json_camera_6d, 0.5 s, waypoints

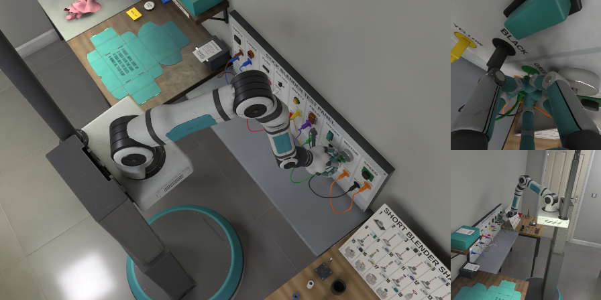R 399 45 1612, 79 11 60, 32 76 -56, 5, tips 0 -10 140, 6 -2 139, 6 7 140, -3 12 142, -11 -9 142. Base. Camera 1692, -7 -45 -89
{"arm": {"position": [0.399, 0.045, 1.612], "rotation": [0.516, -0.639, -0.570, 0.323, 0.762, -0.561], "gripper": 0.005, "thumb": [0.000, -0.010, 0.140], "index": [0.006, -0.002, 0.139], "middle": [0.006, 0.007, 0.140], "ring": [-0.003, 0.012, 0.142], "little": [-0.011, -0.009, 0.142]}, "base": [0.000, 0.000, 0.000]}

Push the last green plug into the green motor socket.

{"arm": {"position": [0.413, 0.035, 1.615], "rotation": [0.515, -0.640, -0.571, 0.324, 0.762, -0.561], "gripper": 0.026, "thumb": [0.000, 0.012, 0.121], "index": [-0.023, 0.007, 0.108], "middle": [-0.014, -0.020, 0.107], "ring": [0.015, -0.020, 0.105], "little": [0.023, 0.010, 0.105]}, "base": [0.000, 0.000, 0.000]}
